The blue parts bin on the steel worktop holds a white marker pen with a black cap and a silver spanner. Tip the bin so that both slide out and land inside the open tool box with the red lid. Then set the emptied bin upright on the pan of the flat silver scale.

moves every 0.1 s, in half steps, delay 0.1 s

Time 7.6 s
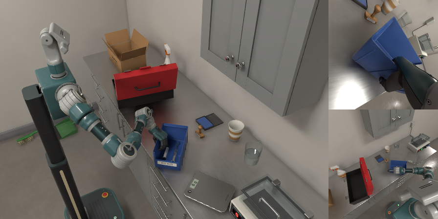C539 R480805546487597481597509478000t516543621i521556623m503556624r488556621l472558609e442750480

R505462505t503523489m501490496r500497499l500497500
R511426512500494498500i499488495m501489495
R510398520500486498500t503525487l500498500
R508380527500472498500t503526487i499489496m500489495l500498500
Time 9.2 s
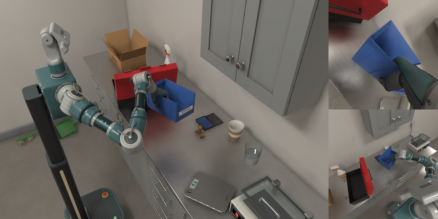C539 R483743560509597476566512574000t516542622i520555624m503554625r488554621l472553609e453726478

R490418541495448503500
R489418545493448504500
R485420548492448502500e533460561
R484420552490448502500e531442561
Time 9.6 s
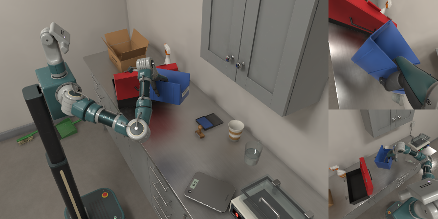C539 R483729567514596475539517590000t516542622i520555624m503554625r487555621l472554609e460721489

R481422555488448502500e526424560
R479424559488450500500e522414559
R476426564487450498500
R475428566487450496500e507406564
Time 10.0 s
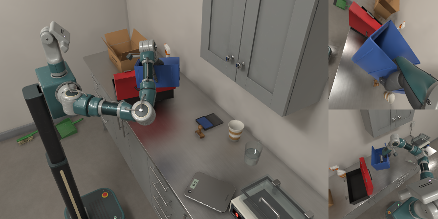C539 R480713578522594473504527596000t516542622i520555624m503554625r487555621l472554609e466707502

R471428569487450496500e498398560
R469430569485452495500e488396564
R464434573484452493500e483408577
R463440577484452491500e475414580
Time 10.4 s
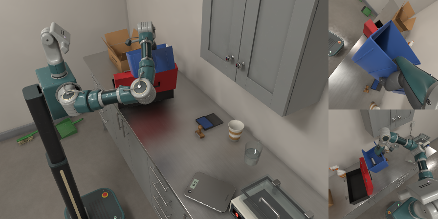C539 R476699592534590472472538588000t516542622i520555624m503554625r488555621l472554609e466687517

R461442579486452491500e468420582
R459448580487452488500e464434585
R457450582489452486500e455436582
R454456583489450486500t503527485m501488493l501499500e450442586
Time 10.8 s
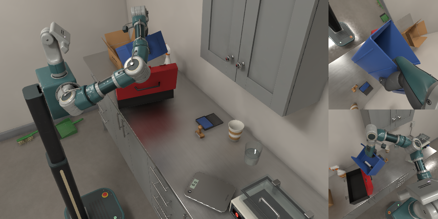C539 R470688608549583475449551569000t516542622i520555624m503554625r487555621l472554609e460671534

R452458585489450486500e441444583
R452466585491452484500e441460583
R452470585493452483500e443472583
R452478583494452483500e444482579
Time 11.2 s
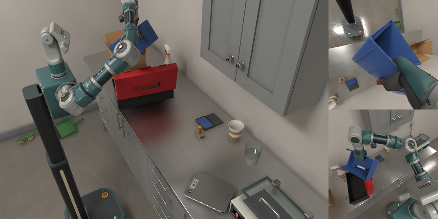C539 R461679628566574489435564540000t516542622i520555624m502554625r487555621l473553609e449659551

R452482583494450483500e436474568
R454490583496450480500e432472559
R455494582498450480500m503487493r500499500e440484555
R461502577500452480500e457500550
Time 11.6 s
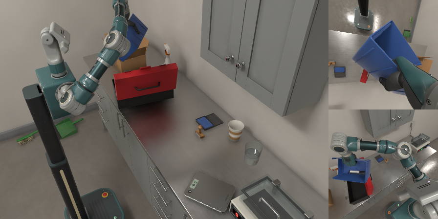C539 R452676646576564511435575514000t516542622i520555624m502554625r487554621l473553609e436654565

R468508572502456481500e470510545
R475512560503464485500e479512535
R482512544502472489500
R489506525501482494500
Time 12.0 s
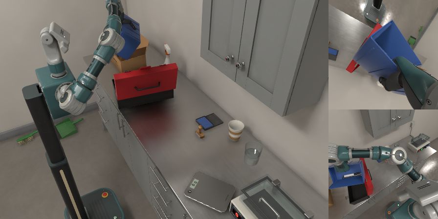C539 R447677662577554533443582497000t516543622i520555624m504554625r487554621l473553609e429655573

hold
R495498497
hold
hold
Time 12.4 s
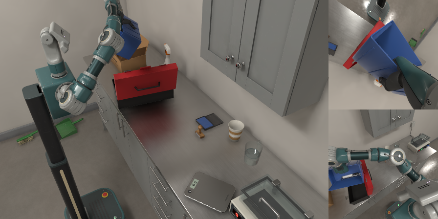C539 R446678664576552537446584494000t516543622i520555624m504554625r487554621l473553609e428656575

hold
hold
R497498495498500502500
R496498493
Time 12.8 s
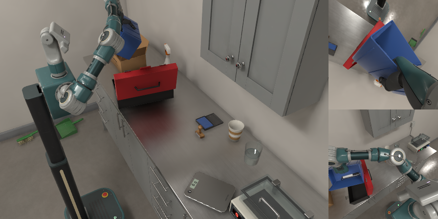C539 R446678664576553537446584494000t516543622i520555624m504554625r487554621l473553609e428656575

hold
hold
hold
R497504515501492494500
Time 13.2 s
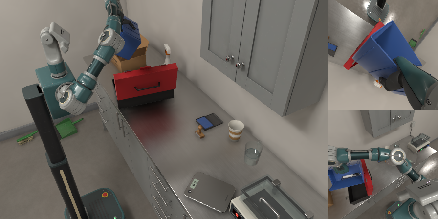C539 R446678663576553537445583493000t516543622i520555624m504554625r487554621l473553609e428656575

R499512533502482487500
R500520549504470481500
R501526555506462478500
R504536560506456478500
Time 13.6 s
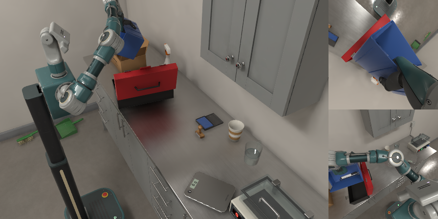C539 R446681672575545549455589487000t516543622i520555624m504554625r487554621l473553609e427658577

R506546562508454480500e518532511
R508560568511454482500e523540512
R508574570511456484500e524550516
R508584572509462486500t502526486m501486492r500500501e519564525
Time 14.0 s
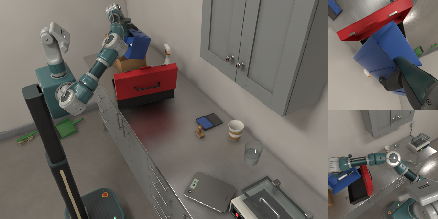C539 R448691686561531573474595481000t516543622i520556624m504554625r487554621l473553609e431664579

R508590568511470485500e519580531
R502596559517482482500e520588527
R495594544522490479500t501526486r501494498e524596520
R482570514527498474500e531576502
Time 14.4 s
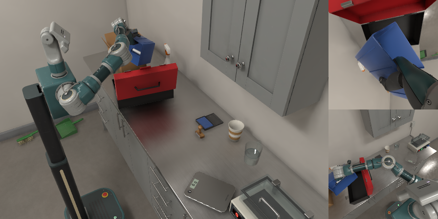C539 R449710701550517585489598487000t516543622i520556624m501554625r487554622l473553609e434678585

R474542485531502471500e538562486
R469514466535504471500e539554480
R470502461533504473500i500486493r500498499e533564483
R471492465532506475500e522562489
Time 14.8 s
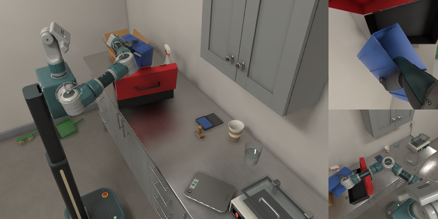C539 R444717699552489585509599508000t515543622i520556624m501553624r488551621l473553609e441692583

R471492469529506474500e514556491
R469490469529504474500i500485494m504487492r500499500e509554496
R469492468529504474500
R471490467529504474500r500501500
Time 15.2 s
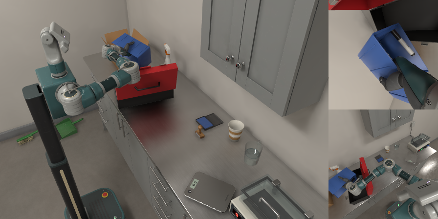C539 R439715692550464579526593526000t516543622i519557624m501553624r487550621l473553609e445703581

R471496469526504476500e499568496
R477496476521504482500t500525487m504488494r501498499e497572496
R484498481516504487500e497552496
Re498520498
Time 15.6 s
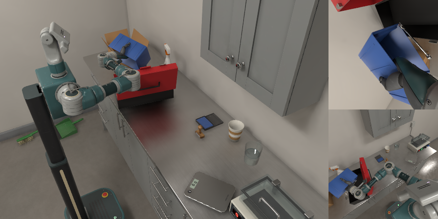C539 R434714687546445570540583539000t517543622i519557624m505553625r488550621l473553609e445715580

R493498495503500495500t499525486m498489494
hold
hold
Rt500526486m502489494
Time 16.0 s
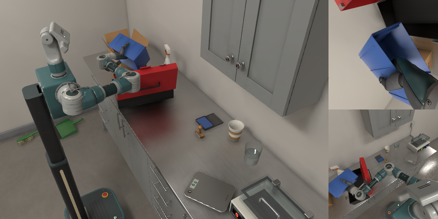C539 R433714686544442569542581541000t516543622i519557624m503553624r488549621l473553609e445717580

hold
hold
R513480502498500502500
R530464506495500507500
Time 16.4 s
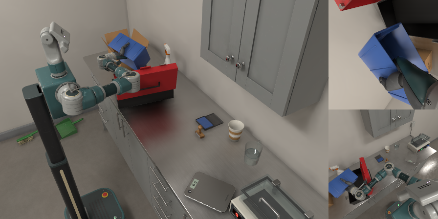C539 R433714686544442569542581541000t516543622i519556624m505553625r488549621l473553609e445717580

R551442510490500510500
R562432512485500515500
R571416508479500518500
R569410500476500523500
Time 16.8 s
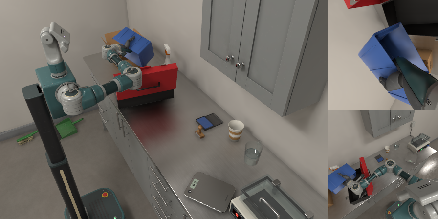C539 R444703689549453573535588534000t516543622i519556624m505553625r488550621l473553609e448710578

R564404485471500528500e508328460
R557404468468500533500e498308449
R548406443464502536500e495354446
R529430431465500538500e501430457
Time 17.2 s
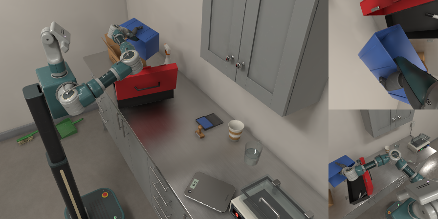C539 R457685685556479580516598514000t516543622i519556624m505553625r488550621l473553609e449682571

R517458433470502533500
R509474443477502525500
R501492465485502515500
hold
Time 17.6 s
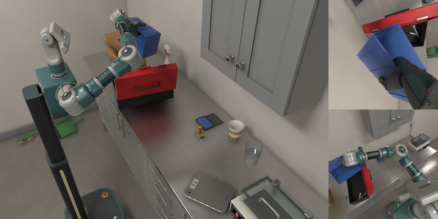C539 R461678672558507581495600495000t516543622i519556624m505553625r488550621l473553609e450672563

hold
hold
hold
hold
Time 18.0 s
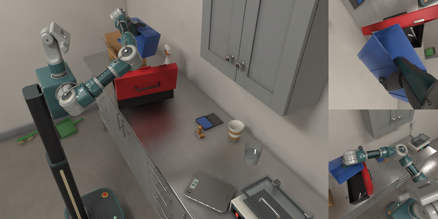C539 R460678672558509581494600494000t516543622i519556624m505553625r488550621l473553609e450671562

R498494470491508508500
R498492441483516518500
R501494414478528525500
R503502402479538529500
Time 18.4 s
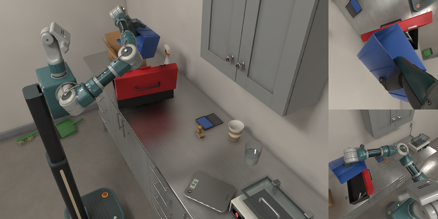C539 R461678667561516577488599489000t516543622i519556624m505553625r488550621l473553609e450670561

R505508395481548528500e506480470
R507512394483552528500e508484468
R507516394485554527500e508480460
R509520394489556527500e504468448
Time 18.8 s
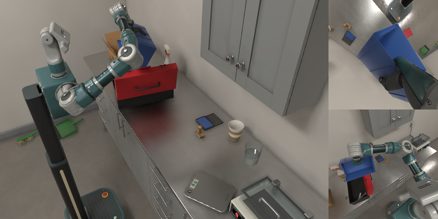C539 R463680645576538553466592484000t516543622i519556624m505553625r488550621l473553609e452666554

R509522392491558528500e503468436
R510524388495560527500e513486434
R510528386497558527500e520500427
R510530388501556526500e517498415
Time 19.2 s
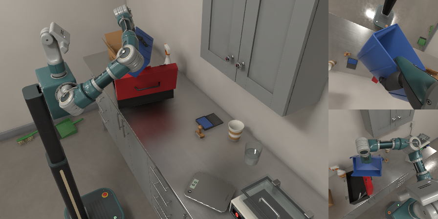C539 R465686622581555520445583497000t516543622i519556624m505553625r488550621l473553609e453661542

R510532386503556526500e518506407
R507532384505554525500e519520402
R508534386507554525500e520532396
R508536386509552523500e515538391
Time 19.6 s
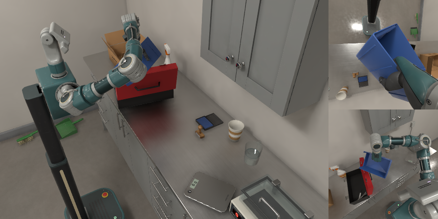C539 R468694595571570488434571526000t516543622i519556624m505553625r488550621l473553609e457662523

R506538389513552522500e507544384
R506542387514552520500i501486494m499490495e496550378
R506542387516554519500e485556375
R506544387518554517500e474562373
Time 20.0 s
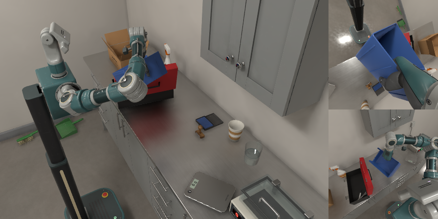C539 R469703570552581472440558555000t516543622i521556624m504553625r488551621l473553609e458671500

R506546389520554516500i499488495e462568371
R506548389519556514500e448572374
R508550390520556510500e437582380
R509552394522556508500
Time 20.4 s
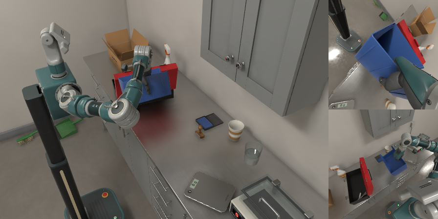C539 R470713550534588468458545579000t516543622i521556624m503553625r488551621l473553609e450684474

R512552398522558506500
R515554401521558502500
R516554407520558500500
R519556411518558498500
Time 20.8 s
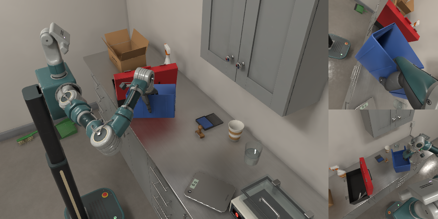C539 R472724529517594471492531595000t516543622i521556624m503553625r488551621l473553609e434699454

R522556418518560496500
R527558423515560495500
R531558431515560493500e423540473
R536556436513560491500
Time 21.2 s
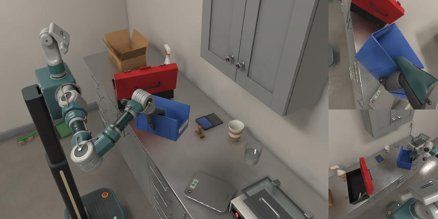C539 R478738509507597478538518591000t516543622i521556624m503553625r488551621l473553609e415710443

R539556443510560490500
R545558448508560490500
R550558455506560489500
R555556460506560489500e496502499
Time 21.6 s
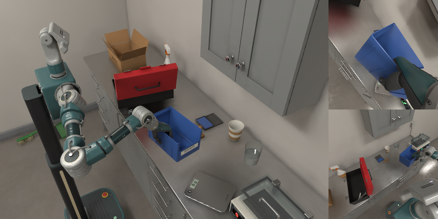C539 R486751498504598483573509568000t516542622i521556624m503553625r488551621l473553609e405714440

R561554467504560489500e515498503
R566554472502560489500e535492509
R573556475500562492500e554482516
R580560474500562492500
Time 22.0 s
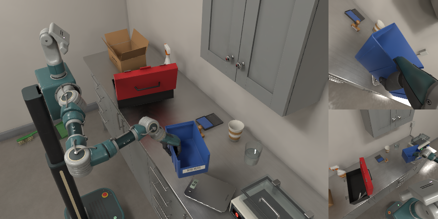C539 R499763490502599484595504532000t516542622i521556624m503553625r488551621l473553609e407713441

R588566472499558494500
R592570471499552494500
R590572472497542496500
R584572471497530496500
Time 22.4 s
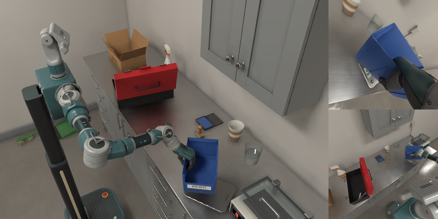C539 R514775484497599484600502497000t516542622i521556624m503553625r488551621l473553609e424708447

R566568474497518496500
R545564481
R524550489
R512534498
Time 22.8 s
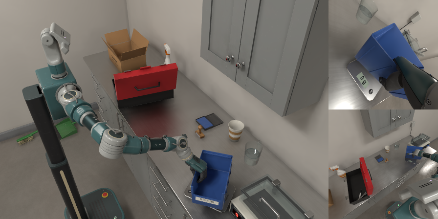C539 R529792478495599484598502482000t516542622i521556624m503553625r488551621l473553609e438707457

R504516501
R500504502499500496500
hold
hold
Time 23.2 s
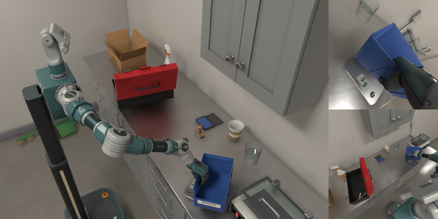C539 R530796478496599484598501482000t516542622i521556624m503553625r488551621l473553609e441708459

hold
R496494503499500496500
R496498503
R496502501500500498500
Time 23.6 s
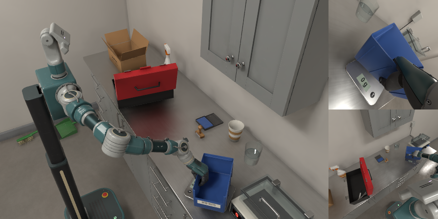C539 R530796478496599484598501482000t516542622i521556624m503553625r488551621l473553609e441708459

R498506500
R498506500502500500500
R498508500
R498506500
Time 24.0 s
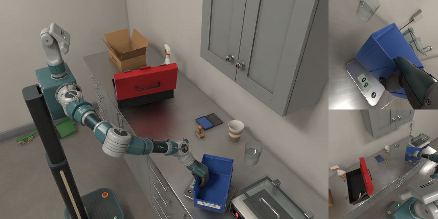C539 R531798478496599485598502482000t516542622i521556624m503553625r488551621l473553609e441708460

R498506500
R496506501
R496508501
R496506503
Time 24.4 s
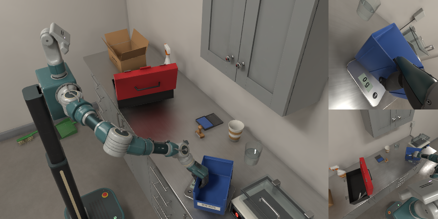C539 R531800477496599485598502482000t516542622i521556624m503553625r488551621l473553609e442708461

R496496501
hold
hold
hold
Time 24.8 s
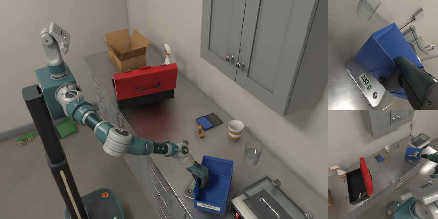C539 R531800477496599485598501482000t516542622i521556624m503553625r488551621l473553609e442709461

hold
hold
R496496503500500500500t499521490i499490496m501493497
Rt500507497i500497499m501498499r500499500
